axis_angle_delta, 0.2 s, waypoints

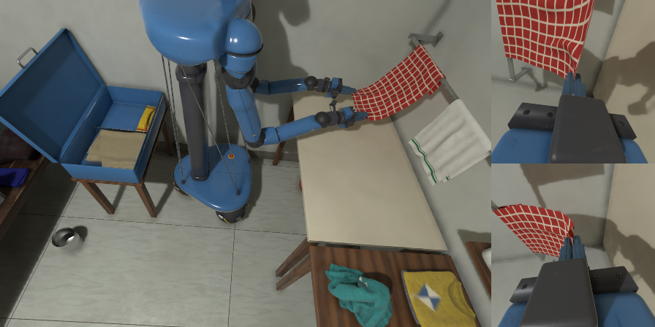R 701 -56 453, 97 25 0, 0 0 -100, 6. L 686 121 454, 99 -15 1, 1 0 -100, 2. Base. Camera 79 -942 1215, 6 58 -81, 99 3 10

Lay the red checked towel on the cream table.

right position: -1.8 0.0 -1.0; rotation: -0.29 0.96 0.00 5.3; gripper: 0.4
left position: -1.9 0.0 -1.0; rotation: 0.11 0.99 -0.04 5.8; gripper: 0.0
base: 0.0 0.0 0.0
